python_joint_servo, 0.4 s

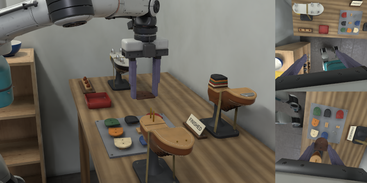R joints 122 55 -122 95 -73 83 -46, 481 -330 191, 1 0 -100, 99 -16 1, 57. L joints 153 35 -111 99 142 -101 59, 336 161 430, 0 0 -100, 0 -100 0, 128. Torso joints 347. Camera 29 -1131 531, 44 83 -34, 88 -47 2
right.servo_j([2.124, 0.952, -2.125, 1.653, -1.269, 1.452, -0.811])
right.gripper.move(0.057)
left.servo_j([2.668, 0.614, -1.942, 1.729, 2.471, -1.766, 1.034])
left.gripper.move(0.128)
torso.move(0.347)

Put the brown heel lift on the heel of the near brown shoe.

right.servo_j([2.174, 1.041, -2.124, 1.675, -1.287, 1.523, -0.845])
right.gripper.move(0.050)
